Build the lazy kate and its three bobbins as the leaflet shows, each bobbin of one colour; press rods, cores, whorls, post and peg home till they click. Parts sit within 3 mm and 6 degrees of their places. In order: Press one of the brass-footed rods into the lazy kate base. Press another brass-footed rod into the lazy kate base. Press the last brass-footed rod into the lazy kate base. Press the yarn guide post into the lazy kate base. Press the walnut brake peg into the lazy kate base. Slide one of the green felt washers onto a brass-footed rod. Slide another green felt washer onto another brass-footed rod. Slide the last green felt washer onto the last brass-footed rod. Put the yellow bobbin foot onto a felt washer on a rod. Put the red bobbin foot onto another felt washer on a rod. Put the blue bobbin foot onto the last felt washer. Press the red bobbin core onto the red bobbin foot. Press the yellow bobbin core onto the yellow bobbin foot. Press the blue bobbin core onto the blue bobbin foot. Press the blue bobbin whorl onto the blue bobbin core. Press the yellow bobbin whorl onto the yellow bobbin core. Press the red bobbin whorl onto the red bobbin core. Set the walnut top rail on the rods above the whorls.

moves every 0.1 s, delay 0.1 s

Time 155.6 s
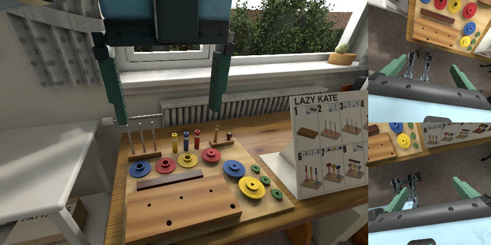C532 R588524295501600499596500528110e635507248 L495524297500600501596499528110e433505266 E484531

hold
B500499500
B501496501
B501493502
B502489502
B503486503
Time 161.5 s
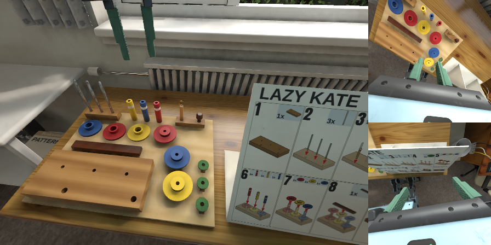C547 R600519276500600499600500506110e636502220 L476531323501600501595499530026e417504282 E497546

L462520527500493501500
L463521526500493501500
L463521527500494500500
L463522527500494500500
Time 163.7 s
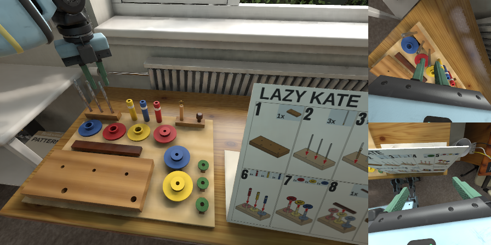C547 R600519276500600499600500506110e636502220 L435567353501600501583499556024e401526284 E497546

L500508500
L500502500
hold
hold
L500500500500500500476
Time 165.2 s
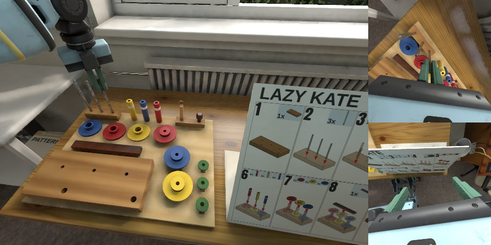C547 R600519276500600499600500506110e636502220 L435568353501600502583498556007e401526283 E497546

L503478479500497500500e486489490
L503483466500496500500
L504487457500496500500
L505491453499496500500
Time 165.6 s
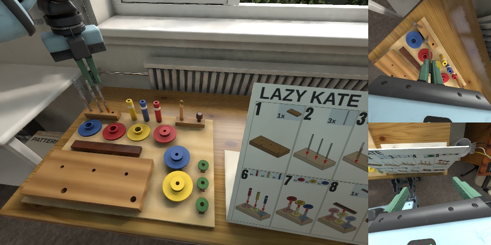C547 R600519276500600499600500506110e636502220 L436559344500600502581498559007e395521279 E497546

L506495451499496500500e474496480
L506497450499496499500
L505498450499496499500
L505501451499496500500
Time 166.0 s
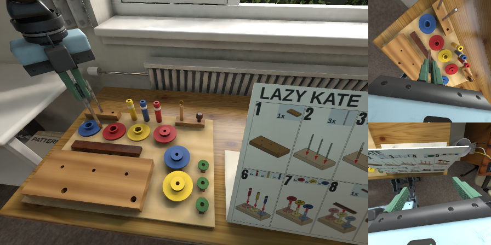C547 R600519276500600499600500506110e636502220 L439556323500600503577498563007e383520271 E497546

L506504452499496500500
L505507457499496500500e486499485
L504510466500497500500
L503510478500498499500
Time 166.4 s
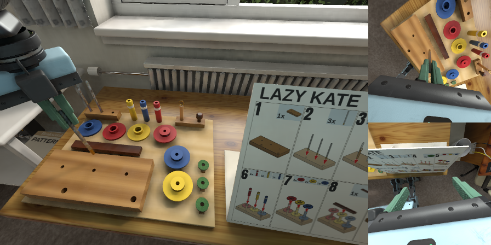C547 R600519276500600499600500506110e636502220 L441558303500600502574498568007e376521263 E497546

L501508491
L500505498499499500500
hold
hold
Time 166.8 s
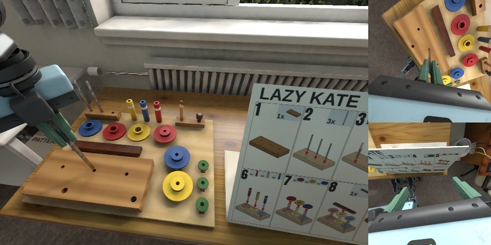C547 R600519276500600499600500506110e636502220 L442562297501600502572498569007e374522261 E497546

hold
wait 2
L500503500
L500507500
L500509500
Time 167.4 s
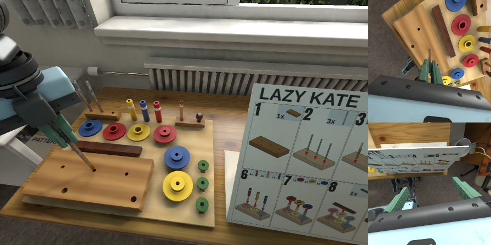C547 R600519276500600499600500506110e636502220 L442563297501600502572498570007e374523261 E497546

L500509500
L500512500
L500514500
L500512500
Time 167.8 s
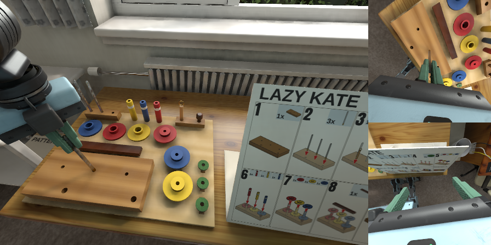C547 R600519276500600499600500506110e636502220 L442568297501600501572499570007e373524262 E497546

L500508500
L500505500
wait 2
L500502500
L500499500
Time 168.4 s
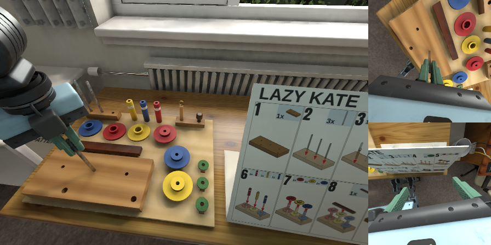C547 R600519276500600499600500506110e636502220 L442569297500600502572499570007e373526262 E497546

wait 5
L500498501
hold
hold
L501498500500500500517
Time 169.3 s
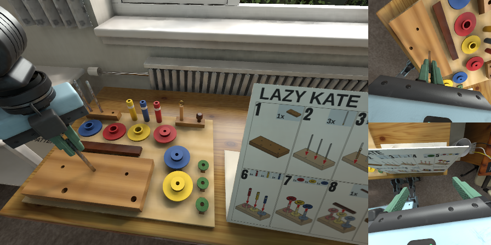C547 R600519276500600499600500506110e636502220 L442569297500600501572499570007e373526262 E497546

hold
hold
hold
L499499501
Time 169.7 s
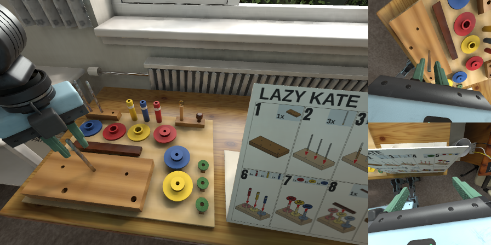C547 R600519276500600499600500506110e636502220 L442569297500600501572499570024e373525262 E497546

L496494503
L491487508500499500500
L482484519500497500500
L474484530500496500500e498495496
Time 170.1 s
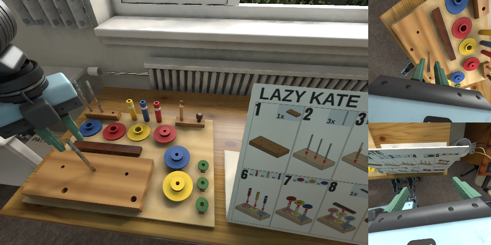C547 R600519276500600499600500506110e636502220 L437564302500600501570499571024e373524261 E497546

L471487537500497500500e501494499
L472488541500497500500
L475491543500497500500
L477492545500496500500
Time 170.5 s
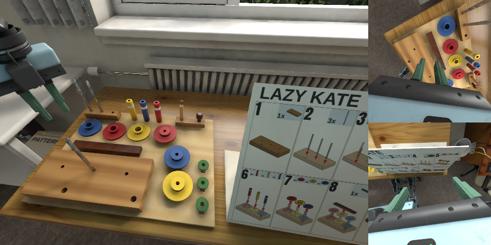C547 R600519276500600499600500506110e636502220 L426559316501600501567498574024e373523261 E497546

L480494547500496500500
L483495549500497501500
L487498550501497501500e530495526
L491500549501497500500e534496526
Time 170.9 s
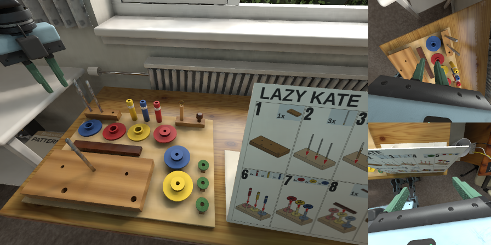C547 R600519276500600499600500506110e636502220 L418556337501600500563499578024e381522269 E497546

L494503542501497500500e534498524
L497507534500497501500e533501520
L499507521501498501500e521500513
L501506509e507503505
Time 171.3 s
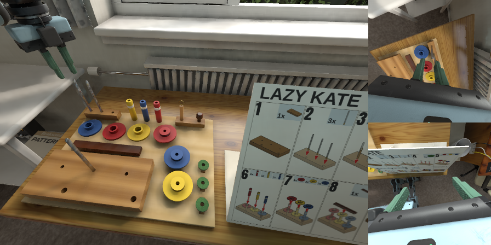C547 R600519276500600499600500506110e636502220 L415557354501600500559499580024e396521280 E497546

Le500502501
L501502501
L501501501500499500500
hold
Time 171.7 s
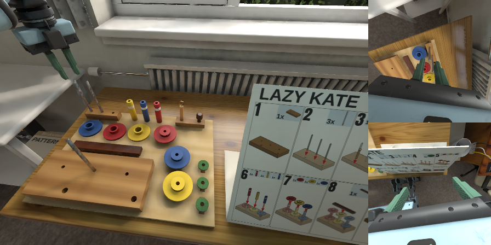C547 R600519276500600499600500506110e636502220 L415559355501600501559498581024e398522281 E497546

L500500500
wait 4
L500501500
hold
hold
